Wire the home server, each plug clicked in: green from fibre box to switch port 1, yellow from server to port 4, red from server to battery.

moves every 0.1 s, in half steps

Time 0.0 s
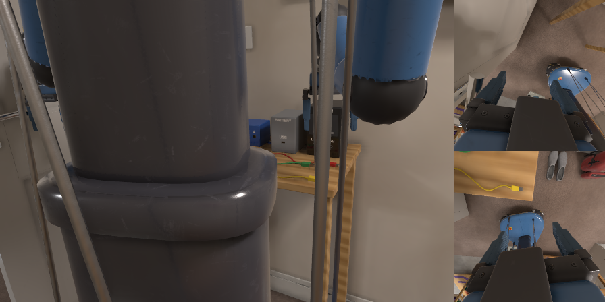C517 R562548435500600500597500476094e555515360 L376548478500600500597500476094e421501413

R500500500500500500460 L500500500500500500460
R500500498502500500460 L511500496502500500460
R499500494506500499460 L528498489504500499460
R498500490510500498460 L553500480506500499500
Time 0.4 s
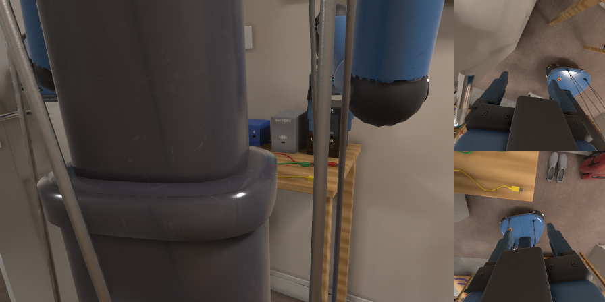C517 R562548435501600503597500476064e555515358 L380548476500600502597500476078e423503411

R499500486511500496462 L578500472509500496460
R499500484511500496500 L593500465511500496462
R499500486514500498500 L605500461513500496500
R498500486514500498500 L609502460515500495500
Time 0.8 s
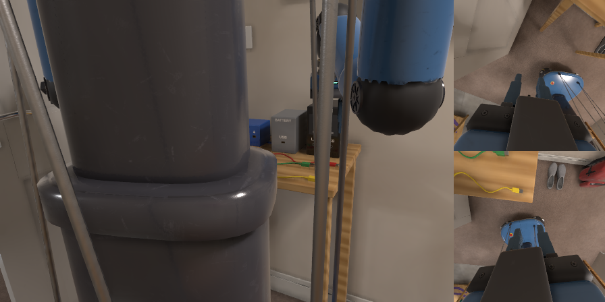C517 R561549432503599513597500476033e554516350 L402548469503599512597500476033e436511397

R498500486513500496500 L609502462513500496500
R498500486513500496500 L609502462513500496500
R498500486514500498500 L611502462515500495500
R497500484514500498500 L611500460515500495500
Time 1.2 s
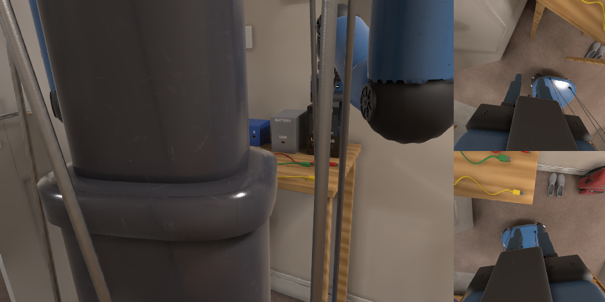C517 R561549429506597523597500476033e554515340 L426549460505597523597501476033e448515378

R497500484511500496500 L609500460513500496500
R498500486513500496500 L611500462513502494500
R498500486514500498500 L611502462515502493500
R498500486512500498500 L603502463513500496500
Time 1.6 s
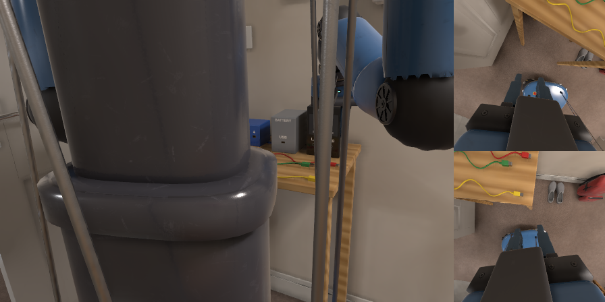C517 R560549425508594532597500476033e554514330 L451549452508594533597501476033e451514358

R498500488511500496500 L594500467511500496500
R498500490511500496500 L573500475511500496500
R499500492508500499500 L550502483508500497500
R499498494504500499500 L529502493504502497500
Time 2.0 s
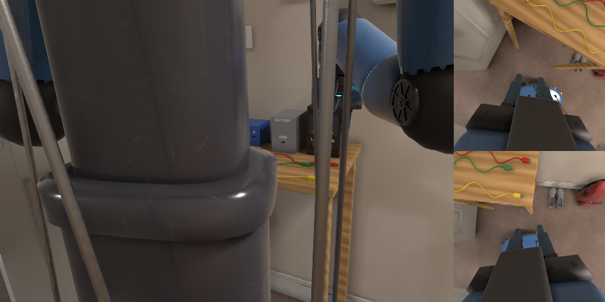C517 R560549423510592539597500475033e554512323 L465549447509592539597501476033e445512347

R498498498502500500500 L512500500
hold
hold
L500500500
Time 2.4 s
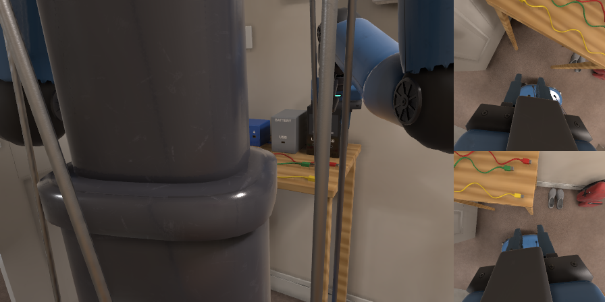C517 R560549423510591539597500476033e554512322 L465549447510591539597500475033e444512347

R502500500 B502502499
B506506496
B512512491
B518519487
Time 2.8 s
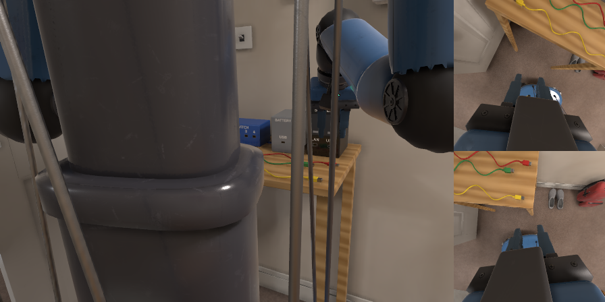C517 R559548425511591539596500474033e552512324 L465548451510591540596501474033e442512351

R495502507 B524525483
B530529480
B534533477
B537536475
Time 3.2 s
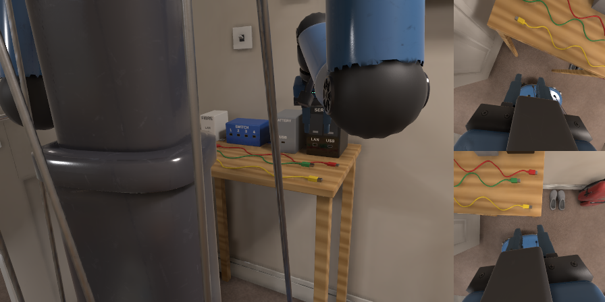C517 R554549439513591538595500467033e542512337 L462549471513591539594500467033e434512370

B539539473
B541541471
B542541471
B543541471
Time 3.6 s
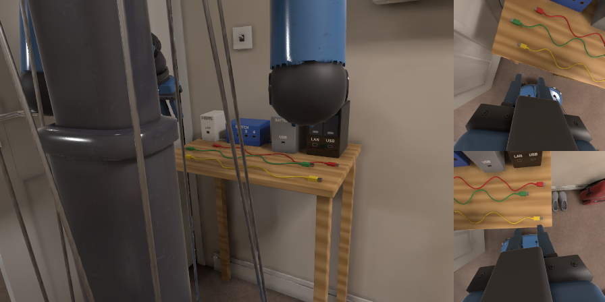C517 R550549456517591537591500459033e529512355 L461549496517591537591500459033e424512397

B541541471
B539539473
B536535475
B532532478
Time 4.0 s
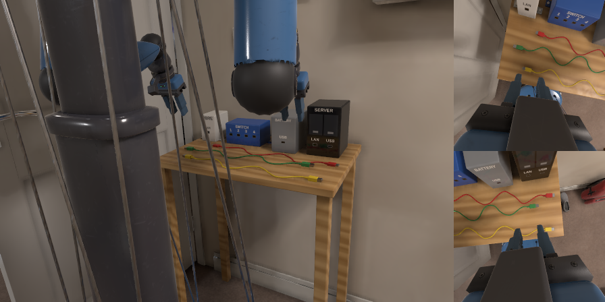C517 R548549472520591535588500452033e518512374 L462549519520591535588500452033e417512425

B528528481
B523523484
B517517488
B511511492
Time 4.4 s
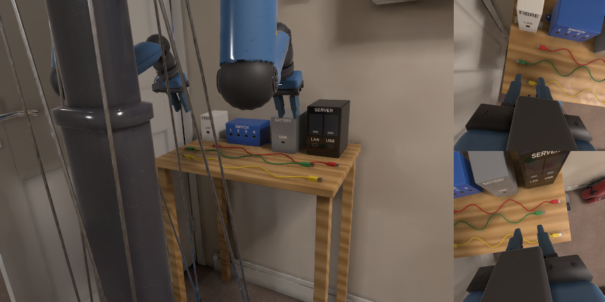C517 R547549482521592534585500448033e512512385 L464549532521591534585500448033e414512442

hold
hold
hold
hold
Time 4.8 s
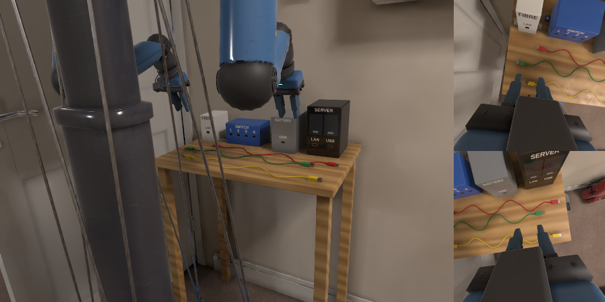C517 R547549481521591535585500448033e511512387 L464548532521591535585500448033e414512443

hold
hold
hold
hold
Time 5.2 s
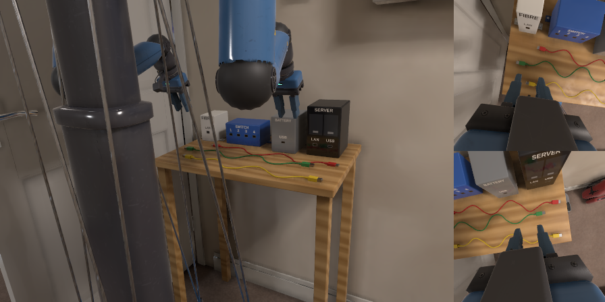C517 R547549482521591534585500448033e511512387 L464549533521591535585500448033e414512443

hold
R506508499500516500500 L501506502500486500500
R511516503500532500500 L501516511500470500500
R515524508500544500500 L501526515500456500500
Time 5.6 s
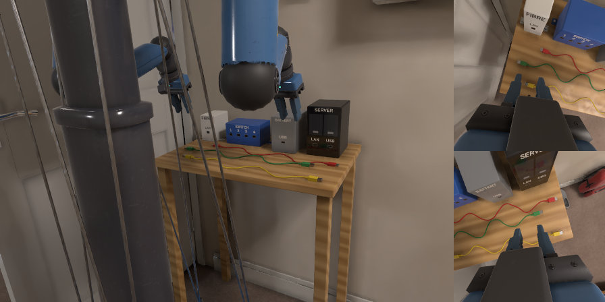C517 R549551482527591530576500434033e512513388 L464551534515591538592500462033e414512445

R518530509500552500500 L500530518500448500500
R518530509500556500500 L500530518500444500500
R519530506500558500500 L500530518500444500500
R518530504500558500500 L501530515500444500500
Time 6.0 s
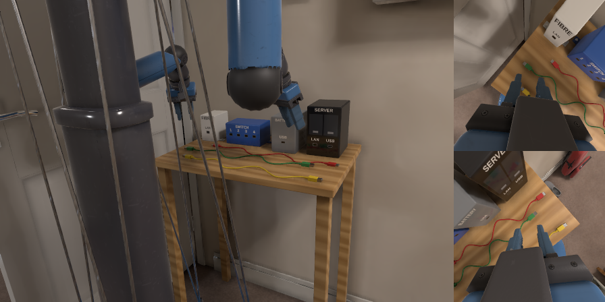C517 R553558483537591516541500409033e516514395 L464558538498591541600500503033e415514451

R516530505500556500500 L501530515500444500500
R516530505500556500500 L500530513500444500500
R516530505500558500500 L500530513502446499500
R514530506502558499500 L501530515501446497500
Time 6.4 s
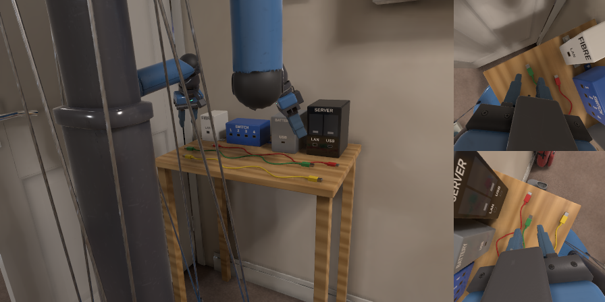C517 R557565485541591499497500400033e518516405 L464565541482591537590500545033e420515459

R514530506502556499500 L500530513499444498500
R513530504500556500500 L502530512500444500500
R513528504500556500500 L503530510500446500500
R510524506500546500500 L502524508500456500500
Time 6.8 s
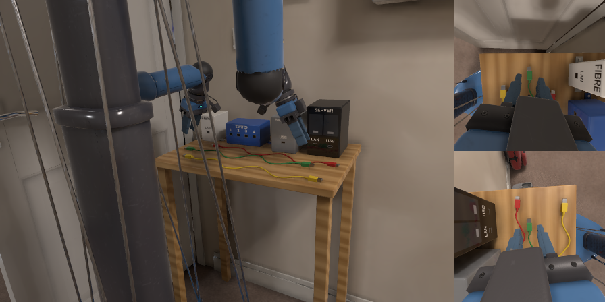C517 R560572486537591482456500410033e520515417 L465572543469591526564500577033e428516468

R506518503501532502500 L501516506500468500500
R503508501501516502500 L499508503500484500500
hold
hold
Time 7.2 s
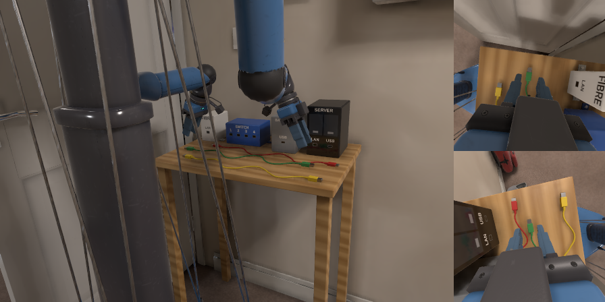C517 R560574486534591478447500415033e521515421 L465574544466591523555500583033e431515471

R499500498500500500500
L500502500
L501520502499498498500
L502538504499496498500
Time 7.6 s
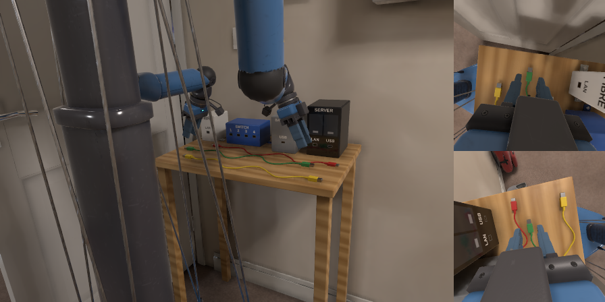C517 R560574486534591478447500415033e521515421 L465577544466591522554500584033e432515472

L502550504500494500500
L504556503500494500500
L503546501
L500530500
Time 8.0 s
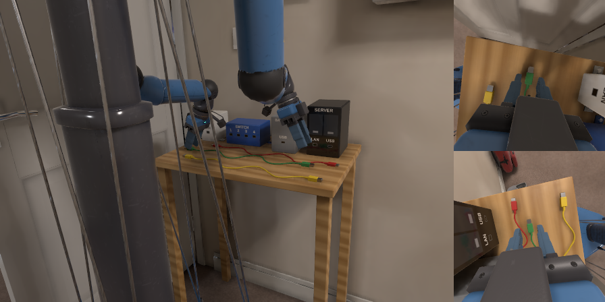C517 R560574486534591478447500415033e521515421 L465588545465591521551500586033e434515474

L500514500
hold
hold
L499500498500500500467
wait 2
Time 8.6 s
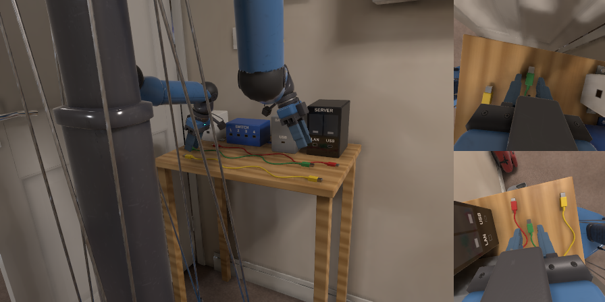C517 R560574486534591478447500415033e521515421 L465589545465591521551500586033e434515475

hold
hold
hold
hold
hold
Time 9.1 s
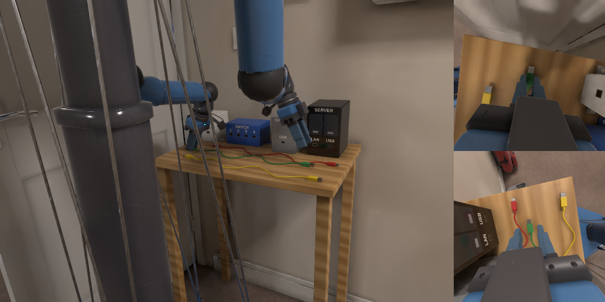C517 R560574486534591478447500415033e521515421 L465589545465591521552500586015e434515474

R489498506 L491488505
R475500513500498500500 L475480508
R462500522500496500500 L454486515
R453500527500496500500 L434494521
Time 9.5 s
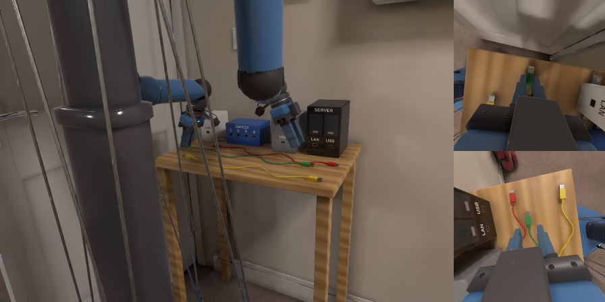C517 R554574490535591479448500414033e521515423 L458586547466592521552500586015e432515473

R450498530500496500500 L429498524
R452498529500496500500 L433498524
R464500521500496500500 L448498518
R478500514 L467498510
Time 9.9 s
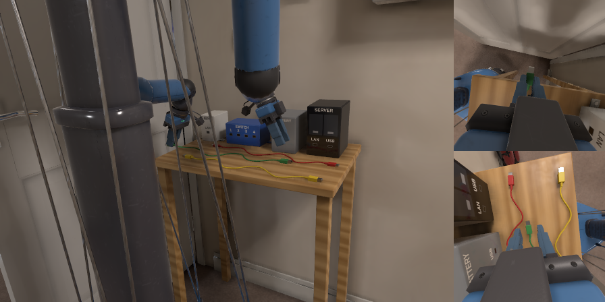C517 R545574495536591480451500413033e520514427 L444586552466592521551500586015e429516470

R489500506 L484500504
hold
hold
hold
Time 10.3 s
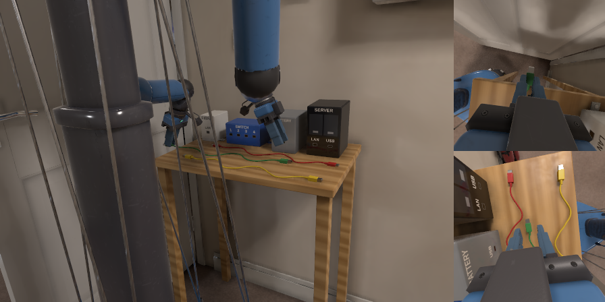C517 R544574496535591480451500413033e519514428 L443586552465591521552500586015e428516470

R501520502
R502540504500502500500
R503552505
R504554507500502500500
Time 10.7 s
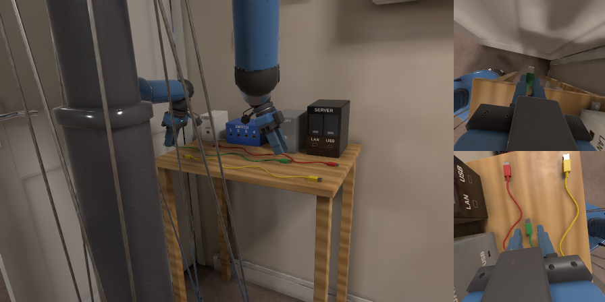C517 R544583497535591479450500413033e520513430 L443586552465591521552500586015e428516470

R502544504
R500530500
R500516500
R500504500
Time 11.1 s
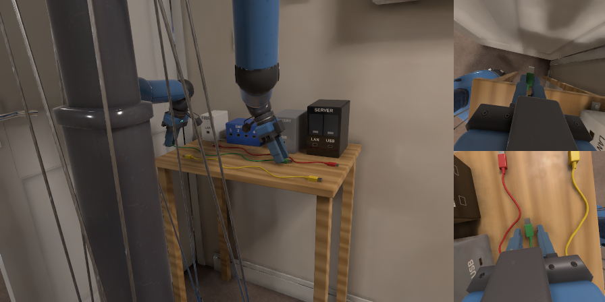C517 R545589497535591479449500414033e520513432 L443586552465591521551500586015e428516470

hold
hold
R500500500500500500467
hold
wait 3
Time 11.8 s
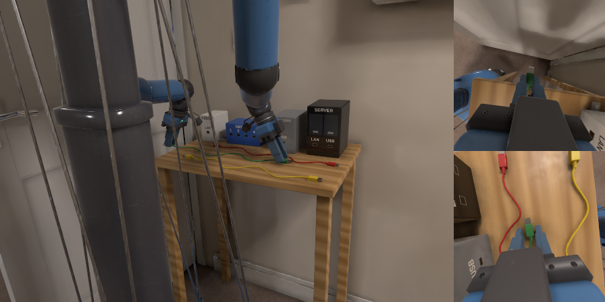C517 R545589497535591479449500414019e520513432 L443586552465591521551500586015e428516470

hold
hold
hold
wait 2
R496482505500496500500 L504492503500512500500
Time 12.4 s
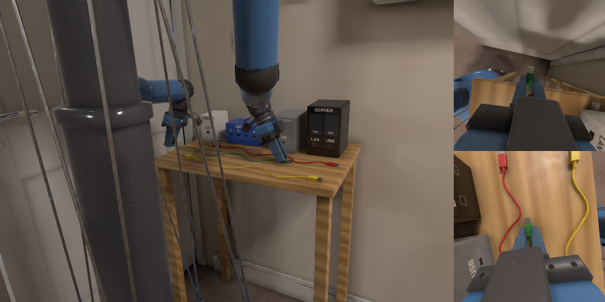C517 R545588497535591479450500414015e520513432 L443586552466591521553500585015e428516470

R489466510500488500500 L510484506500526500500
R476460519500474500500 L514480510500538500500
R464460530500462500500 L518476513500546500500
R457468538500452500500 L521474514500550500500
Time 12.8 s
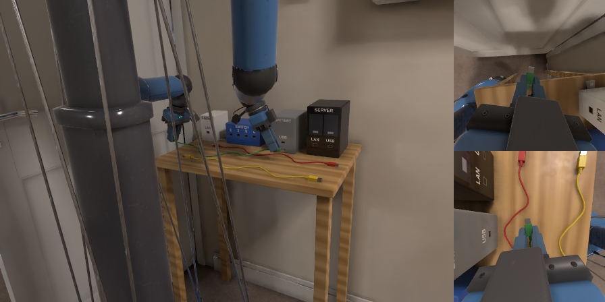C517 R538580503539591488471500404015e518513431 L447581554474591531576500565015e427516467

R452476543500448500500 L521476514500550500500
R452480546500448500500 L521478514500550500500
R453482547500448500500 L521480514500550500500
R453484547500446500500 L521482514500550500500
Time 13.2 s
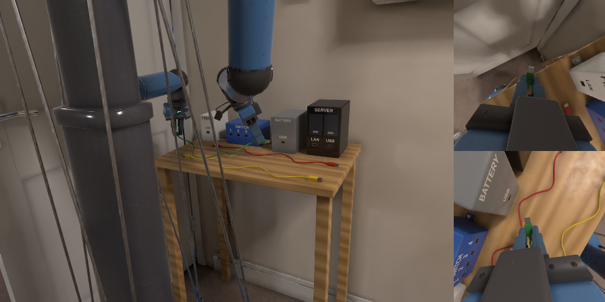C517 R527575513541591505512500401015e516513431 L452576558487592538595500531015e425516463

R452486550500446500500 L524482515502550499500
R454490554500448500500 L524486515501550497500
R454494555501448502500 L524490515499550498500
R455496557501446502500 L524492517500550500500
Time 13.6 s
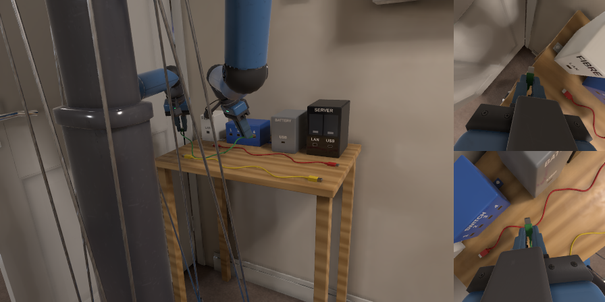C517 R517574525536591521551500414014e513512434 L457573561503591540600499493015e425516463

R456498559500446500500 L526498516500550500500
R459502560500448500500 L526500516500550500500
R461500559501450502500 L524502515500548500500
R466500547501458502500 L517502511500540500500
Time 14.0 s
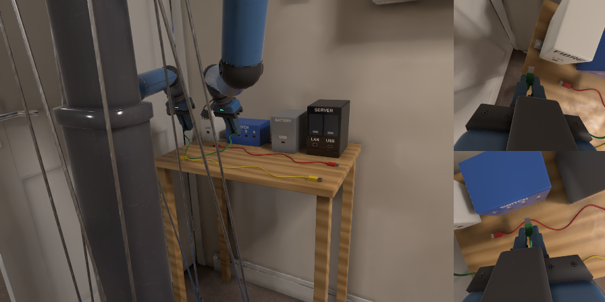C517 R508574538525591533580500440015e511510440 L462574565518591536590499457015e427516467

R475500534500470500500 L514500509500528500500
R486500516500484500500 L508500503500514500500
hold
hold
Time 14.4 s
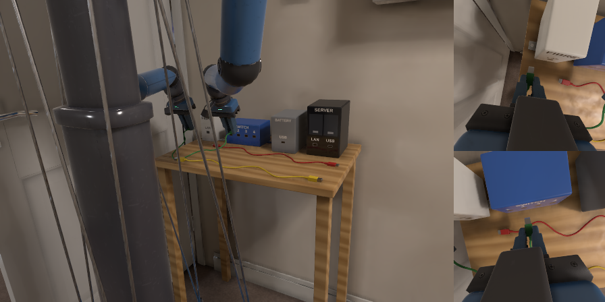C517 R505574541521591535586499449015e511509443 L464574565521592534586499449015e427516469

hold
hold
L513508495
L529516491
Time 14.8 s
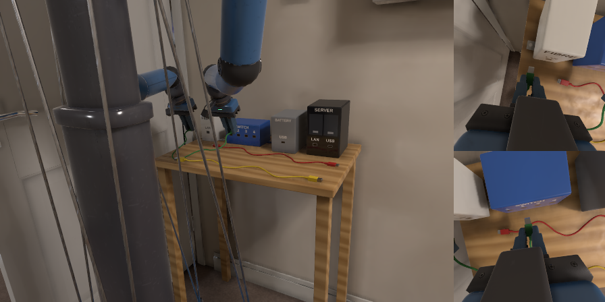C517 R505574541521591535586500449015e511509443 L466575565521591534586500449015e428516469

L540522490
L545524490
L540520495
L529512503
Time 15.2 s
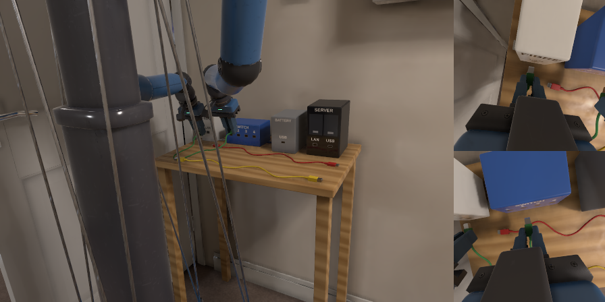C517 R505574541521591535586500449015e511509443 L475580563521592535586500449015e429516471

L518504509
L511500512
L507500514
L507498514
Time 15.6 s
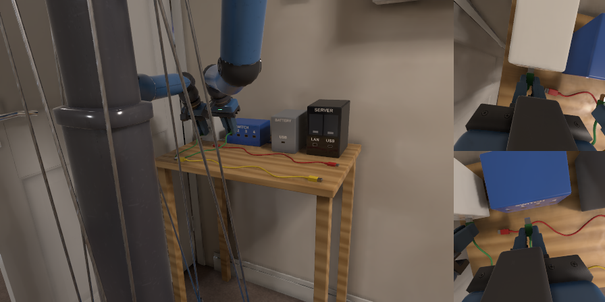C517 R505574541521591535586500449015e511509443 L477580566521592534586499449015e430515474

L505498509
L504498507503500501500
R501500502
hold
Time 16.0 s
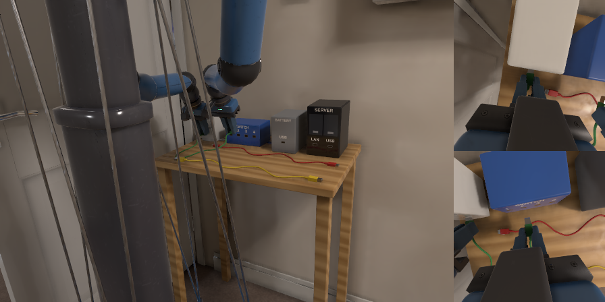C517 R505574541521591535586500449015e511509443 L477580567520592534586500449015e431515475

hold
hold
L509500513
L515500524
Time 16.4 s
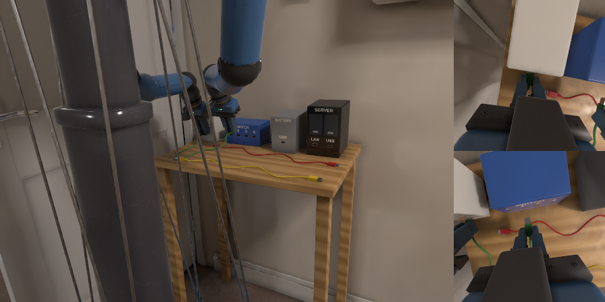C517 R505574540521591535586500449015e511509443 L478580567520592534586500449015e431515476

L514500522
L509502518
hold
hold
L503500505
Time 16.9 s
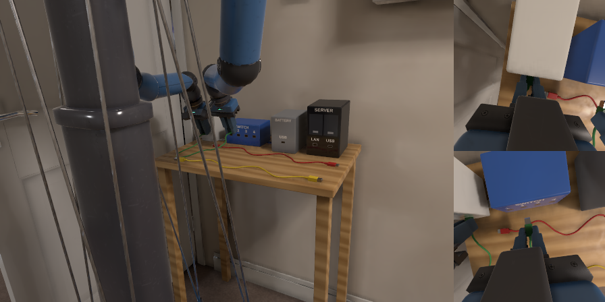C517 R505574540521591535586500449015e511509443 L478580568520592534586500449015e432515478

L498500496
L497498495
L498498496
hold
